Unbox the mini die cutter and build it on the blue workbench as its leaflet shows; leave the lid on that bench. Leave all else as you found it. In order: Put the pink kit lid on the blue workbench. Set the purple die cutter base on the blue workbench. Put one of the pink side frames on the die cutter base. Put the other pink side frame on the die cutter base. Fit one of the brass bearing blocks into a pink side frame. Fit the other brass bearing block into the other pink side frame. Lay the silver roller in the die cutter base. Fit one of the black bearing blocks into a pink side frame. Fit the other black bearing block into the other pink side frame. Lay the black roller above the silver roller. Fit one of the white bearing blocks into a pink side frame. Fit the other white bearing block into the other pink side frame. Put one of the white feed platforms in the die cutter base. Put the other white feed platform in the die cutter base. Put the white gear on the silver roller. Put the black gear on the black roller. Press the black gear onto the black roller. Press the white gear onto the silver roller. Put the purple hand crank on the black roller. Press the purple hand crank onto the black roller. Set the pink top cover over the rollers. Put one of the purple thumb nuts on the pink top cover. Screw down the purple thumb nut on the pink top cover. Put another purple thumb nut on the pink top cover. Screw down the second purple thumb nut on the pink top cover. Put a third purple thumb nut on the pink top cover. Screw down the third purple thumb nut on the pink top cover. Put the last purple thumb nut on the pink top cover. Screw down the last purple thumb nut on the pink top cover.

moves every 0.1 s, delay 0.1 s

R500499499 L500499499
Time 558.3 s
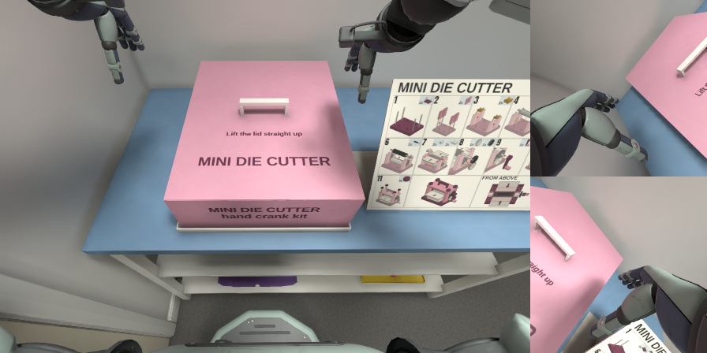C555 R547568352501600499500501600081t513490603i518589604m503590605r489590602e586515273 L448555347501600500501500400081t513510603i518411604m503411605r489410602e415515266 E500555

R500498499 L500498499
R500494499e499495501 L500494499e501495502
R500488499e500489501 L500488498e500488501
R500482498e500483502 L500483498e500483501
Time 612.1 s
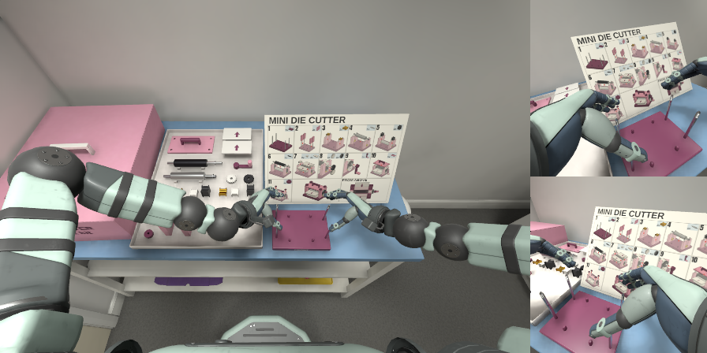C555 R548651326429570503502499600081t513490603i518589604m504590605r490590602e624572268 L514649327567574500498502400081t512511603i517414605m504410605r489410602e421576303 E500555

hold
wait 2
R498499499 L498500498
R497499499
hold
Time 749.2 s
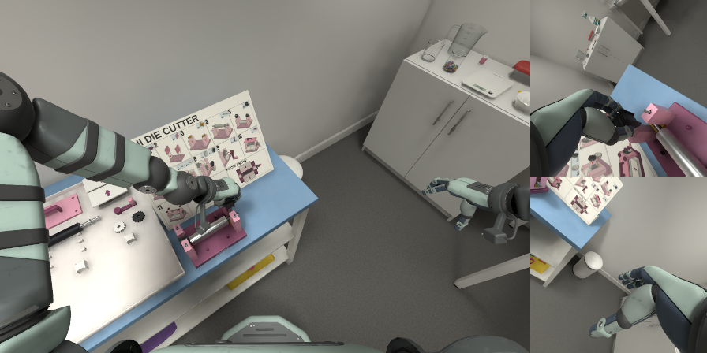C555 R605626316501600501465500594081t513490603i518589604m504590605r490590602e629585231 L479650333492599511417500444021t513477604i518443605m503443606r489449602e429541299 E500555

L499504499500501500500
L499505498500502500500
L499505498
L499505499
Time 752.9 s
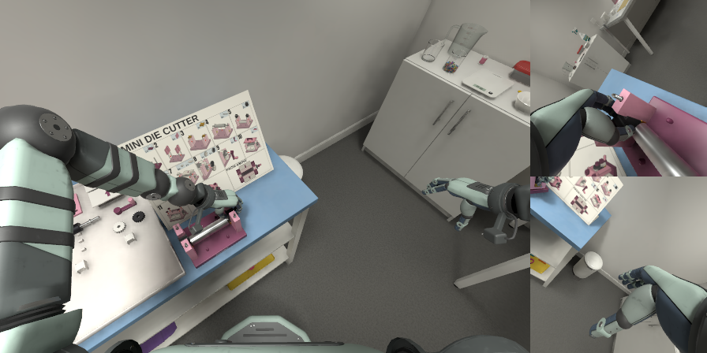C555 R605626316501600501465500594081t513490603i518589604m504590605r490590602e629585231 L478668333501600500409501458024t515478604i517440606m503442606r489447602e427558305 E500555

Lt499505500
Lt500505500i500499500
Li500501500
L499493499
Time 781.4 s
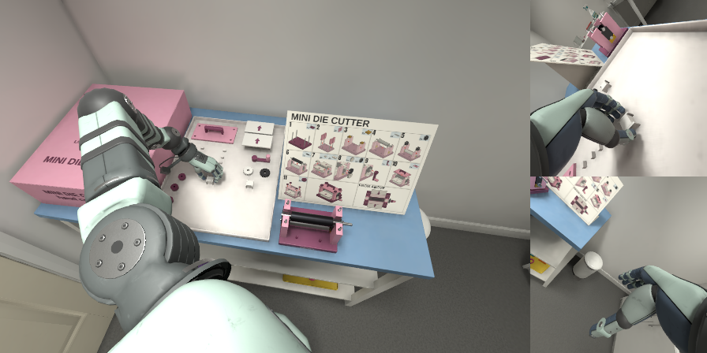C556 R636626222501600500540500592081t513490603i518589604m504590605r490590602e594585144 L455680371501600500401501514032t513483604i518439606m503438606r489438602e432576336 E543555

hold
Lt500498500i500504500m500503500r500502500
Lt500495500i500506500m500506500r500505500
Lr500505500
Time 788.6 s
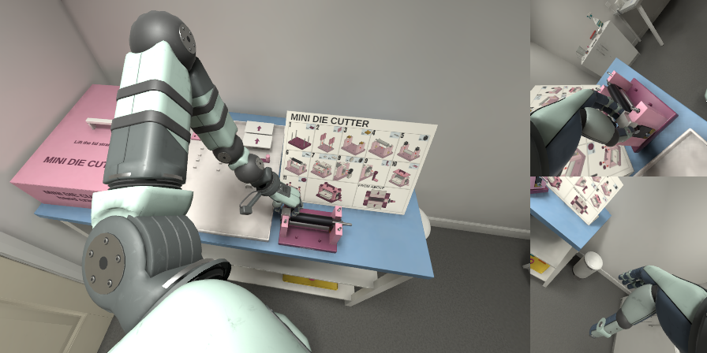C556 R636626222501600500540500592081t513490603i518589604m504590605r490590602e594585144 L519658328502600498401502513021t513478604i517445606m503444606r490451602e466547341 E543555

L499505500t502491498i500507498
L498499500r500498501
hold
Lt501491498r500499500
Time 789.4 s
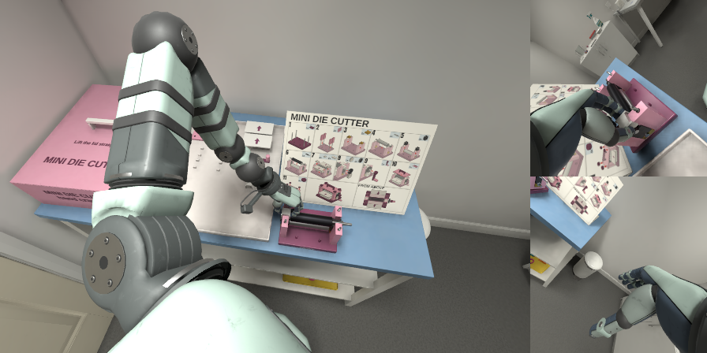C555 R636626222501600500540500592081t513490603i518589604m504590605r490590602e594585144 L519658328501600498401502513021t513478604i518445606m504444606r490450602e466547342 E543555

Lt501496499i500503499m500501500
Lt500501500i500499500m500499500
Lr500499500
Lt500501500i500499500m500499500
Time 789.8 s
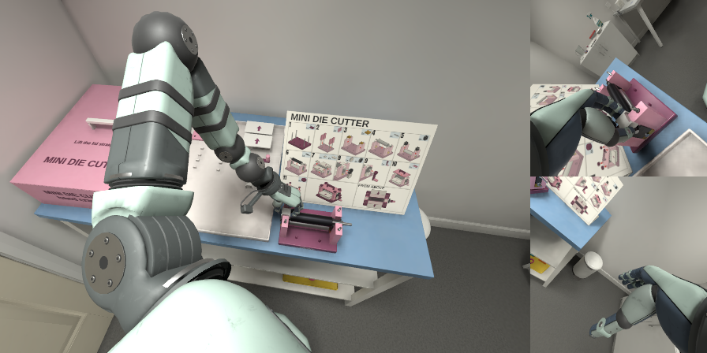C555 R636626222501600500540500592081t513490603i518589604m504590605r490590602e594585144 L519658328501600498401502513023t513480604i518444606m504444606r490450602e466547342 E543555

Li500499500m500499500r500498500
Lt500502500i500498500m500498500r500497500
Lt500503500i500497500m500496500r500496500
Li500497500r500496500
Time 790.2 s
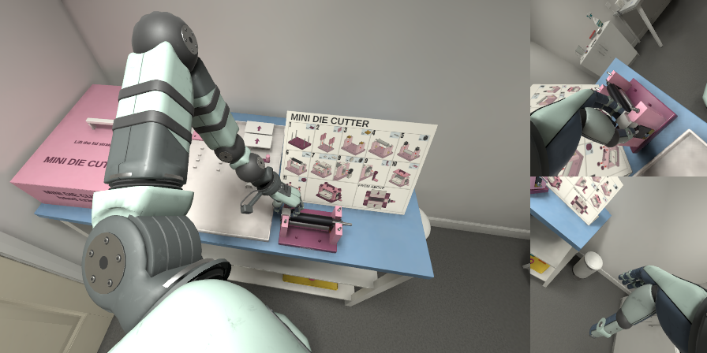C555 R636626222501600500540500592081t513490603i518589604m504590605r490590602e594585144 L519658328501600498401502513026t513481604i518442606m504442606r490448602e466547342 E543555

Lt500501500i500497500r500493500
Lr500494500
L498493500t500499500r500495500
L498484500
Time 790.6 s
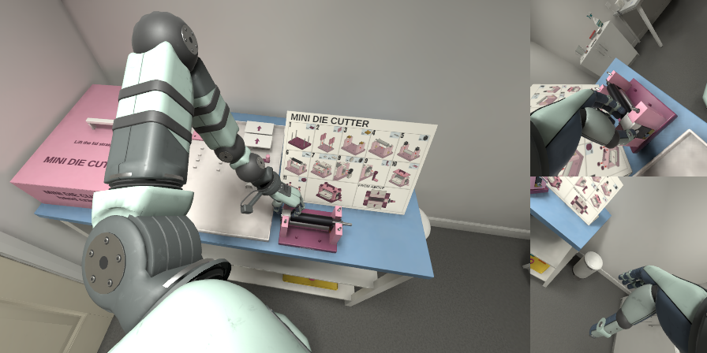C555 R636626222501600500540500592081t513490603i518589604m504590605r490590602e594585144 L519658328501600498401502513031t513483604i518439606m504439606r490441602e466546341 E543555

L499480499m500501500
L499480499i500501500
L499486499
hold
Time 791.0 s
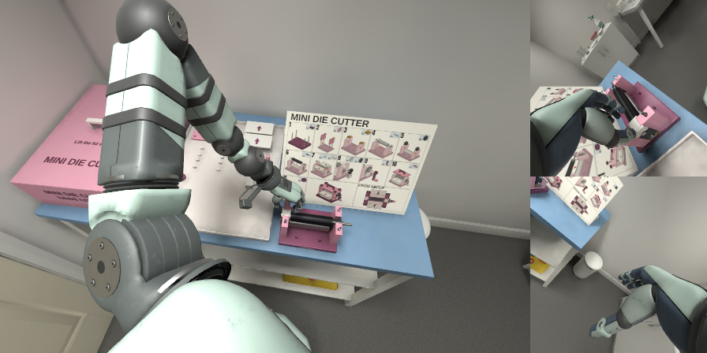C555 R636626222501600500540500592081t513490603i518589604m504590605r490590602e594585144 L519650328502600498401502513030t513482604i518439606m504440606r489439602e464539338 E543555

hold
hold
hold
hold
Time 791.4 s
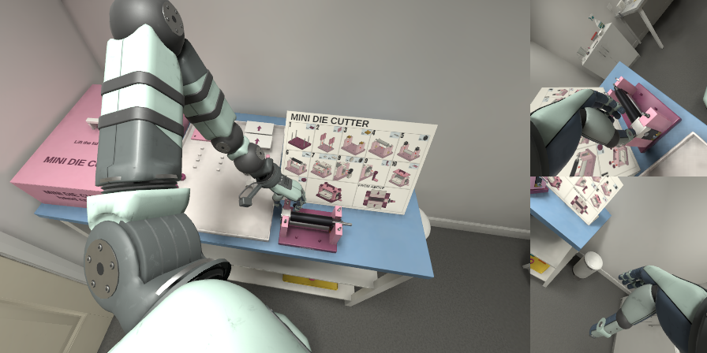C555 R636626222501600500540500592081t513490603i518589604m504590605r490590602e594585144 L519650328501600498401502513029t513482604i518440606m504440606r489439602e464539338 E543555

hold
hold
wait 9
L492499509
L484499520t500501500i500498500m500498500r500499500
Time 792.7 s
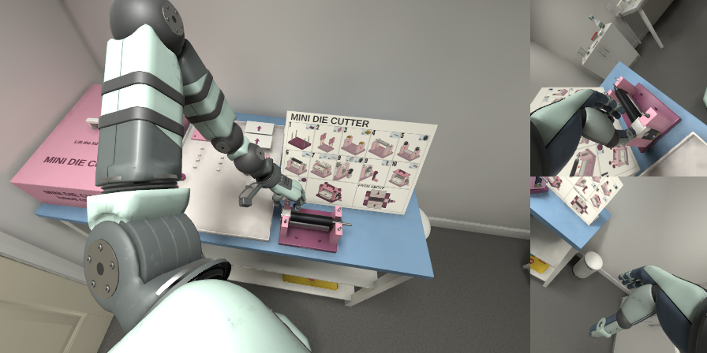C555 R636626222501600500540500592081t513490603i518589604m504590605r490590602e594585144 L518650329501600498401501513029t513482604i518440606m504440606r489439602e462539338 E543555

L477499530
L471499537
L468500541501500500500
L468503542
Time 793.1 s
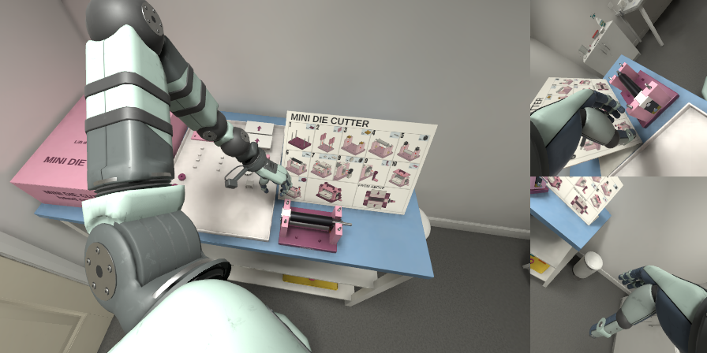C555 R636626222501600500540500592081t513490603i518589604m504590605r490590602e594585144 L507650344501600498401502513032t513483604i518438606m504438606r489438602e455539337 E543555

L471514539501501501500
L475527534
L477534531
L479532528501500500500
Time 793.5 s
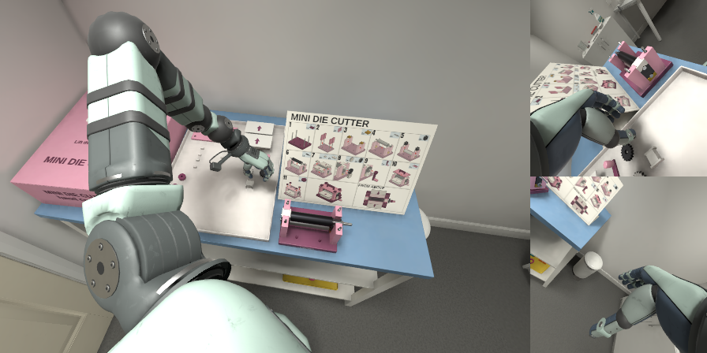C555 R636626222501600500540500592081t513490603i518589604m504590605r490590602e594585144 L496660360501600499401501514032t513483604i518438606m504438606r489438602e452550341 E543555

L483525521
L488517514
L493508507
hold
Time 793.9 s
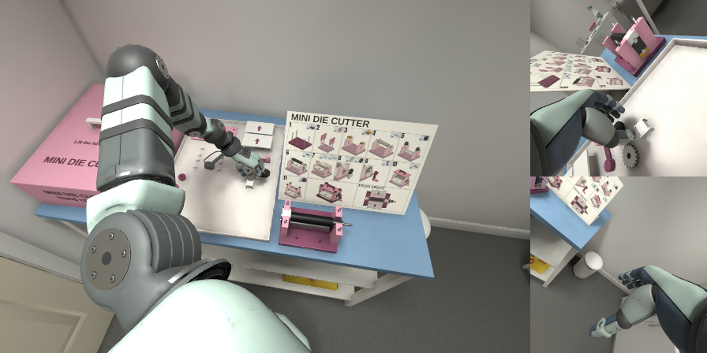C556 R636626222501600500540500592081t513490603i518589604m504590605r490590602e594585144 L491668367501600499401501514032t513483604i518438606m504438606r489438602e451560342 E543555

hold
hold
L500500499
hold
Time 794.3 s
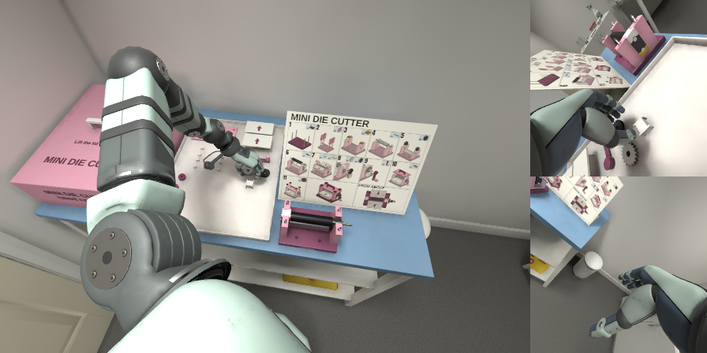C555 R636626222501600500540500592081t513490603i518589604m504590605r490590602e594585144 L491668367501600499401501514032t513483604i518438606m504438606r489438602e451560343 E543555

hold
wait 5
L499508499
L499517498500501500500
L499521498
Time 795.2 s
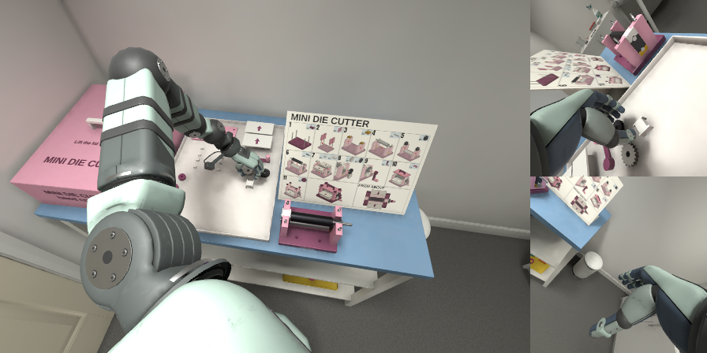C555 R636626222501600500540500592081t513490603i518589604m504590605r490590602e594585144 L491670367501600499401501514032t513483604i518438606m504438606r489438602e451563343 E543555

L499519498
L499517499
L500515499
L500509499
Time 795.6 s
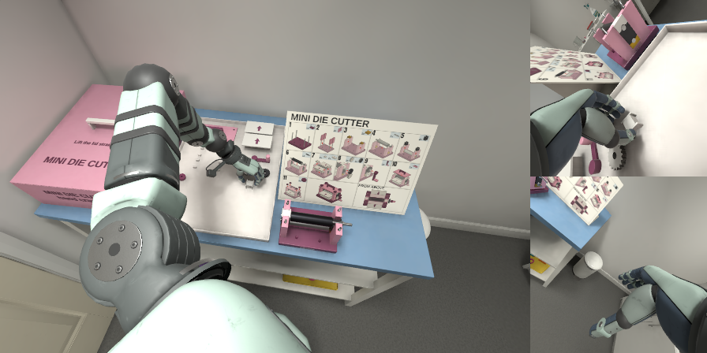C556 R636626222501600500540500592081t513490603i518589604m504590605r490590602e594585144 L491679367501600499401501515032t513483604i518438606m504438606r489438602e453571344 E543555

hold
L499499499
Lt500498500i500503500m500503500r500502500
Lt500495500i500506500m500506500r500505500
Li500506500
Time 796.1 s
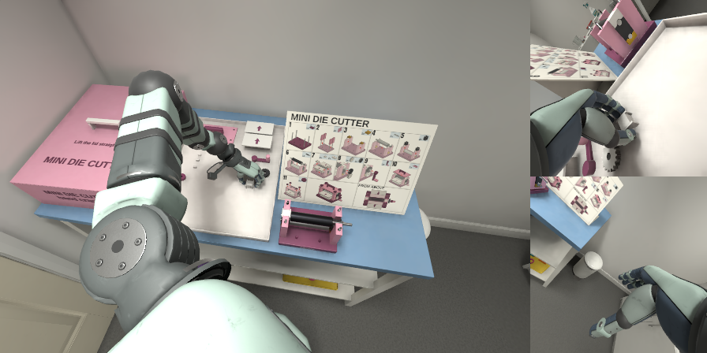C555 R636626222501600500540500592081t513490603i518589604m504590605r490590602e594585144 L491680367501600499401501515030t513482604i518439606m504439606r489439602e453571344 E543555

Lt500496500m500505499r500505500
Lt500497499i500503499m500502499r500505500
Lt500492498i500505498m500502499r500506500
Lt501487497i500507498m500503499
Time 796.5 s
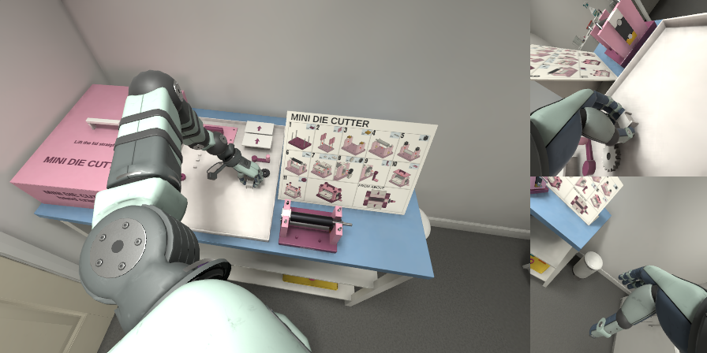C556 R636626222501600500540500592081t513490603i518589604m504590605r490590602e594585144 L491680367501600499401501515023t513479604i518444605m504444605r489445602e453571344 E543555

hold
Li499507498m500504499
Li499508498r500501500
hold
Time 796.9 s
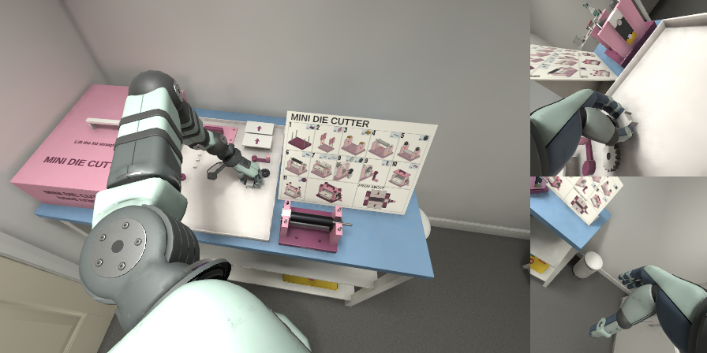C556 R636626222501600500540500592081t513490603i518589604m504590605r490590602e594585144 L491680367501600499401501515021t513477604i518444605m504444605r489449602e453571344 E543555

hold
hold
L499489499
L501479498
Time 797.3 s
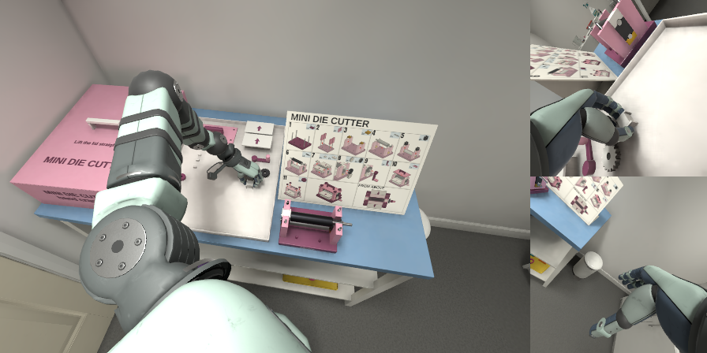C556 R636626222501600500540500592081t513490603i518589604m504590605r490590602e594585144 L491679367500600499401501515021t513477604i517444605m504444605r490450602e453570344 E543555

L507473494e495475497
L515471489501500500500
L524468483502500500500
L531466478502500500500
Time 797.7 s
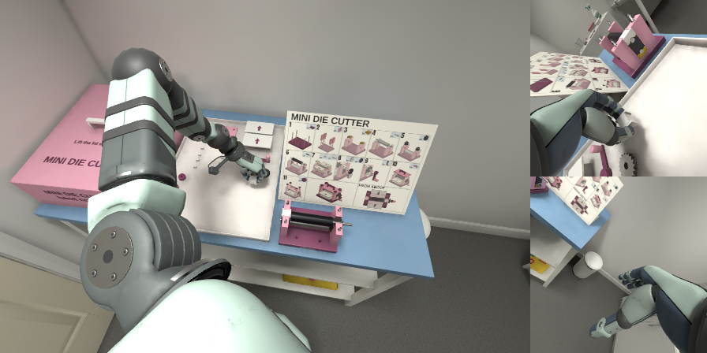C556 R636626222501600500540500592081t513490603i518589604m504590605r490590602e594585144 L497666363501600501401501515021t513477604i517444605m504444605r490450602e453557342 E543555

L533466476502500500500
L534466476502500500500
L534466475502500499500
L535469475502500499500
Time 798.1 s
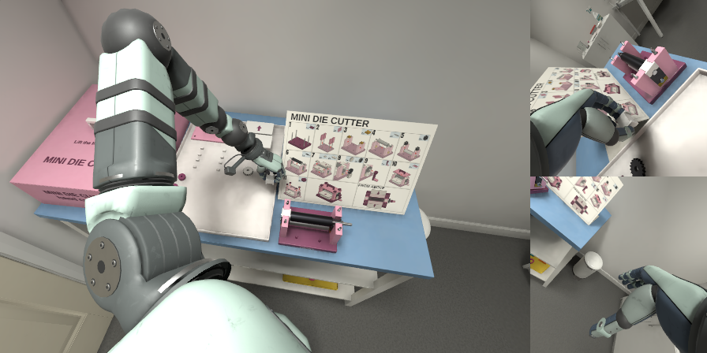C555 R636626222501600500540500592081t513490603i518589604m504590605r490590602e594585144 L512652352501600504401500515021t513477604i517444605m504444605r490450602e458542339 E543555

L538480473502500500500
L542491471503500500500e529492498
L544498469503501499500
L544499470503501499500
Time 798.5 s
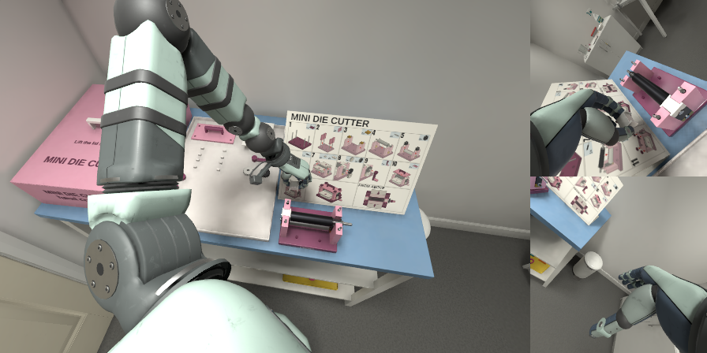C555 R636626222501600500540500592081t513490603i518589604m504590605r490590602e594585144 L530646340501600508401500515021t513477604i517444605m504444605r489450602e470537337 E543555

L544500469503500500500
L544499469503500500500
L542499470503500499500
L538501473502500499500
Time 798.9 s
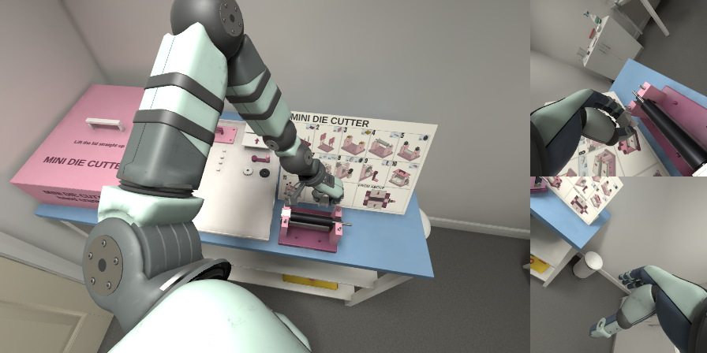C555 R635626222501600500540500592081t513490603i518589604m504590605r490590602e593585144 L549646327502599513401500515021t513477604i517444605m504444605r489450602e489537333 E543555

L525507482
L512513492501500500500
L503510498
hold
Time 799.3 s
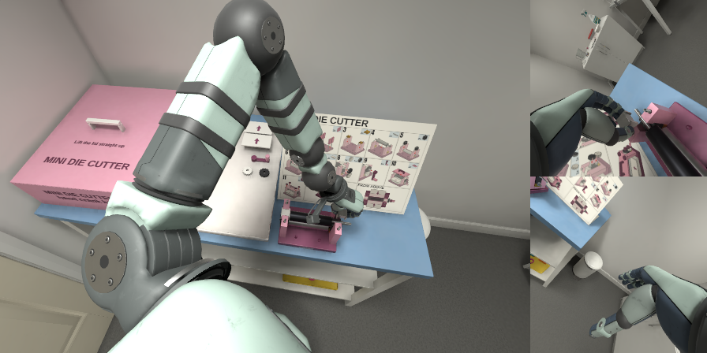C555 R635626222501600500540500592081t513490603i518589604m504590605r490590602e593585144 L556651322501599514401499515021t513477604i517444605m504444605r490450602e498540331 E543555

hold
L498499499
hold
hold
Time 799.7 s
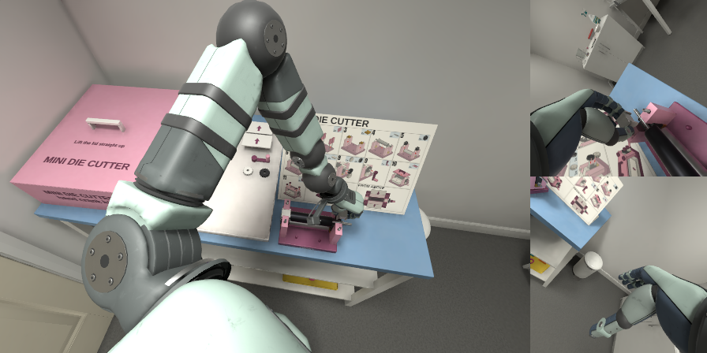C555 R635626222501600500540500592081t513490603i518589604m504590605r490590602e594585144 L556651322502599514401499515021t513477604i517444605m504444605r489450602e498540331 E543555

hold
hold
hold
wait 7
L498502500
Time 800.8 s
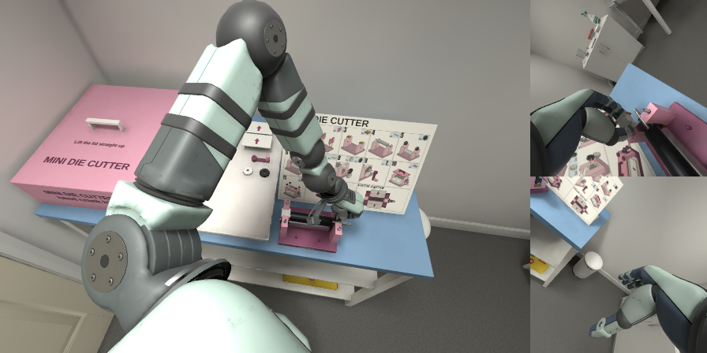C555 R635626222501600500540500592081t513490603i518589604m504590605r490590602e593585144 L556651322502599514401499515021t513477604i517444605m504444605r489450602e498540331 E543555

L498504500500501499500
L498505500
L498506500
L498506500
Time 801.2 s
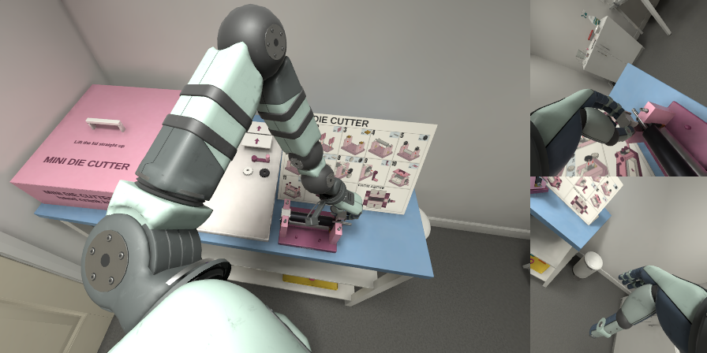C555 R635626222501600500540500592081t513490603i518589604m504590605r490590602e594585144 L556653322502599514401500516021t513477604i517444605m504444605r489450602e499542332 E543555

L498505499
L498504499
L498505499
L499505499501500499500
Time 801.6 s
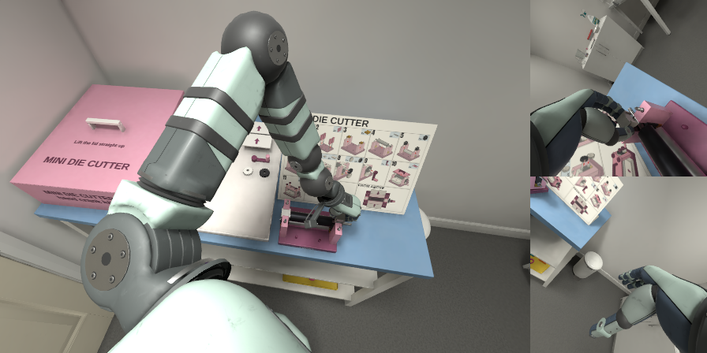C555 R635626222501600500540500592081t513490603i518589604m504590605r490590602e593585144 L556655322502599514401500516021t513477604i517444605m504444605r490450602e499544333 E543555

L499504499500500499500
L498502499497500500500
L498502500495500501500t500488497
L499503502492500501500
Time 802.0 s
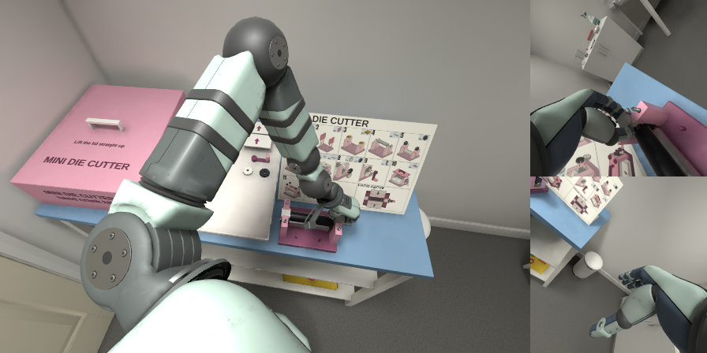C555 R635626222501600500540500592081t513490603i518589604m504590605r490590602e593585144 L556657321502599511401501516021t513477604i517444605m504444605r489450602e499546334 E543555

L499503503491501501500
L499503503494501501500
L499504501497500501500
L499504500
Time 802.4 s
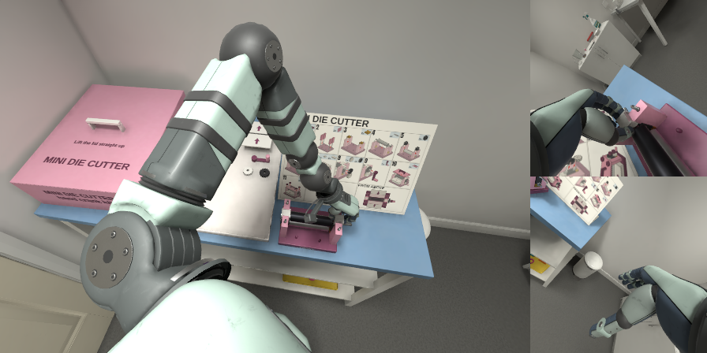C555 R635626222501600500540500592081t513490603i518589604m504590605r490590602e594585144 L556659322501600501401500517021t512477604i517444605m504444605r489450602e498548335 E543555

L499504500
L498499500
hold
L499500501
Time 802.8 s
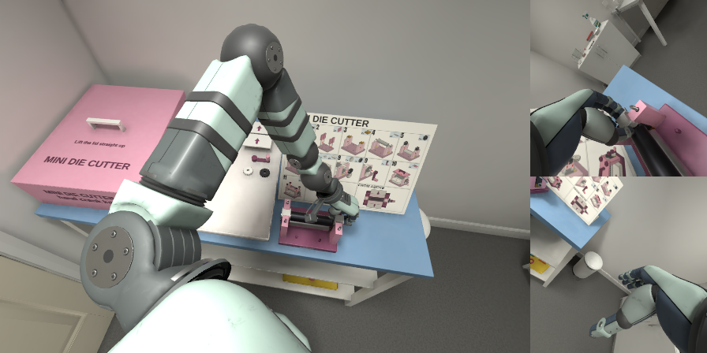C555 R636626222501600500540500592081t513490603i518589604m504590605r490590602e594585144 L556658322500600501401500517021t512477604i517444605m504444605r489450602e498548335 E544555

hold
hold
hold
Lt501492498i500505499m500503499
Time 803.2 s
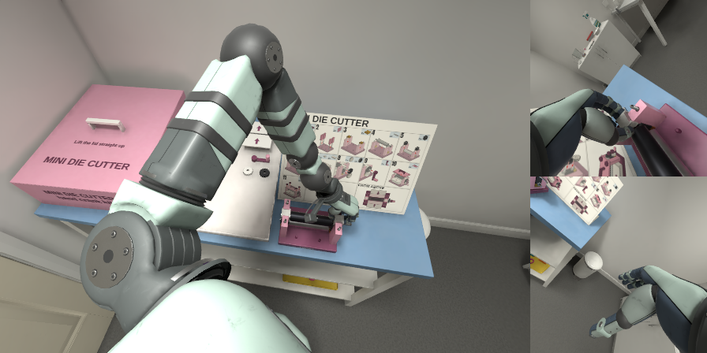C555 R635626222501600500540500592081t513490603i518589604m504590605r490590602e594585144 L556658322500600501401500517021t512477604i517444605m504444605r490450602e498548335 E543555

Lt500498500i500501500m500501500
Lt500501500i500499500m500499500
Lr500499500
Lt500501500i500499500m500499500r500498500
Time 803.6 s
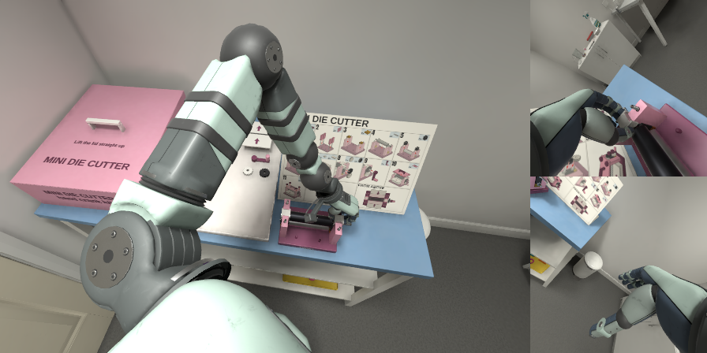C555 R635626222501600500540500592081t513490603i518589604m504590605r490590602e593585144 L556658322500600501401500517024t512479604i517443605m504443606r489449602e498548335 E543555

Lt500501500i500499500m500499500
Lt500504500i500496500m500496500r500496500
Li500497500m500497500
Lt500504500i500498500
Lt500503500
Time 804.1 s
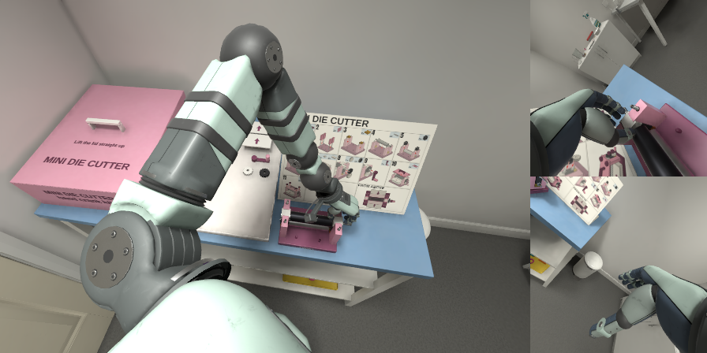C555 R635626222501600500540500592081t513490603i518589604m504590605r490590602e593585144 L556658322500600501401500517030t512482604i517439606m504439606r489445602e498548335 E543555

L499497500
L498489500t500500499
L498481499t500499500r500497500
L498479499r500494500
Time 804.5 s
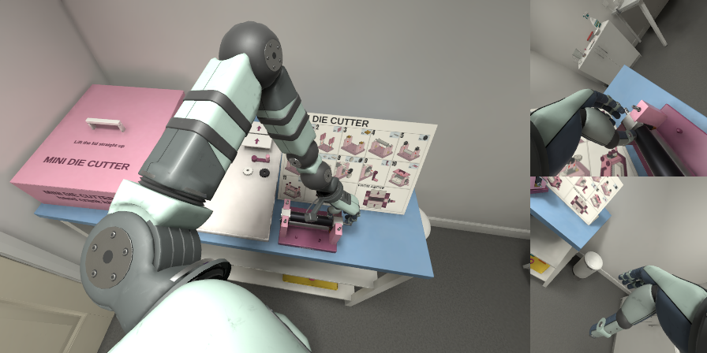C555 R635626222501600500540500592081t513490603i518589604m504590605r490590602e593585144 L556656322501600501401500517032t512483604i517439606m504439606r489445602e497545334 E543555

L499483500
L499490500
hold
hold
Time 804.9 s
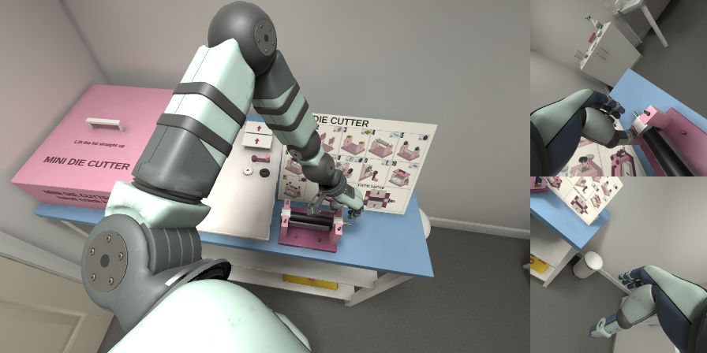C555 R635626222501600500540500592081t513490603i518589604m504590605r490590602e594585144 L556650322500600501401500517031t512483604i517439606m504439606r489439602e495541333 E543555

hold
hold
hold
hold
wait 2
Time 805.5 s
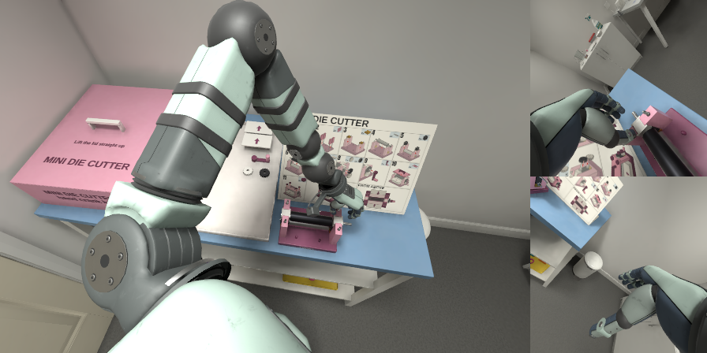C555 R635626222501600500540500592081t513490603i518589604m504590605r490590602e593585144 L556650322500600501401500517031t512483604i517439606m504439606r489439602e495541333 E543555

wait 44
L494490506499497499500t501502500i500497500m500497500r500497500
L490480514499493499500t500506500i500494500m500494500r500493500
L485470521500489500500t500509500i500491500m500491500r500491500
L481463525500487500500t500511500i500489500m500489500r500489500
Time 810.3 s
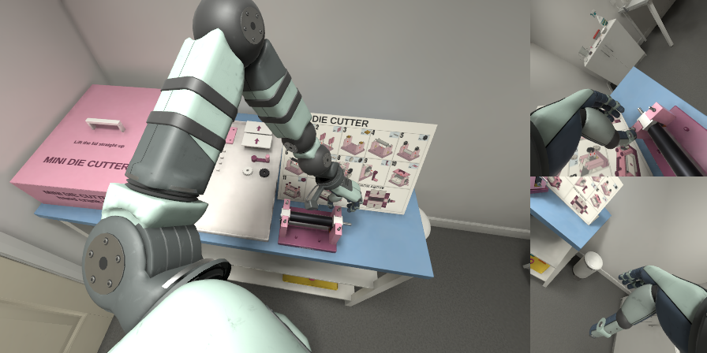C555 R635626222501600500540500592081t513490603i518589604m504590605r490590602e593585144 L553642327501600501400501507041t512487604i517434606m504434606r489433602e488535332 E543555

L480458527500486500500t500512500i500489500m500489499r500489500
L479458527500486500500t500512500i500489500m500489500r500489500
L479458528500485500500t500511500i500490500m500490500r500490500
L479460530500485500500m500493500r500493500
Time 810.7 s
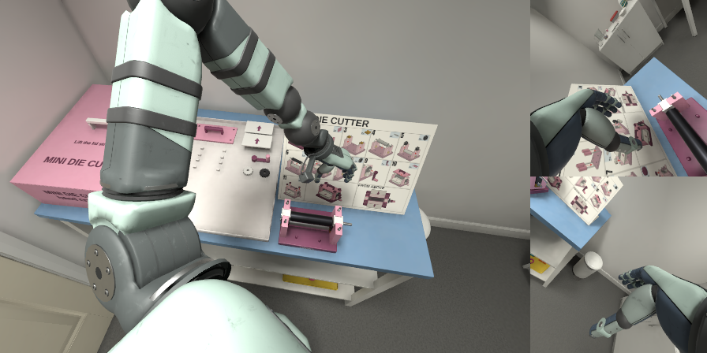C555 R636626222501600500540500592081t513490603i518589604m504590605r490590602e594585144 L545624339501600501401501486069t512501605i517420606m504420606r489420602e474523327 E543555

L477464533500484500500e470485487
L475469535500482500500
L475478536499481500500
L474486537500481500500
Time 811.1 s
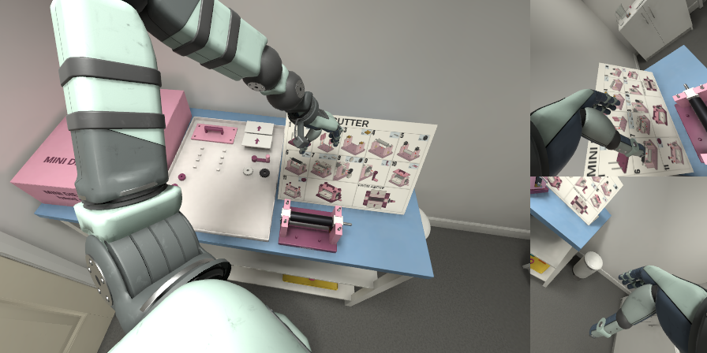C555 R636626222501600500540500592081t513490603i518589604m504590605r490590602e594585144 L535611355501600500408501461076t512505605i518417606m503417605r489416602e462517322 E543555

L474493537500482500500
L475497537500482500500
L475499537500482500500
L474500536500481500500
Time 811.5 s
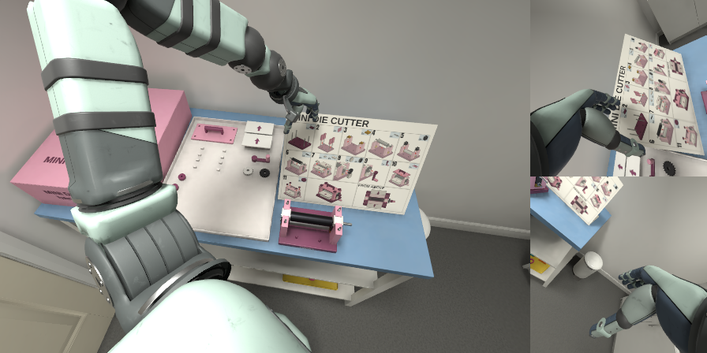C555 R636626222501600500540500592081t513490603i518589604m504590605r490590602e594585144 L525610371501600500422501438076t512505605i518417606m503417605r489416602e458518322 E543555

L474500536500481500500
L474499536501482500500
L475499536501482500500
L474500536500481500500
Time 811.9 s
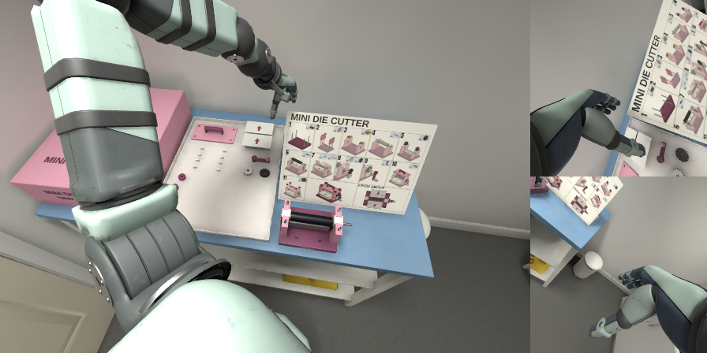C555 R636626222501600500540500592081t513490603i518589604m504590605r490590602e594585144 L514610387500600501442501418076t512505605i518417606m503417605r489416602e459520324 E543555

L475499536500481500500
L475500536500482500500e505512511
L475506536500482500500
L475514535501482500500
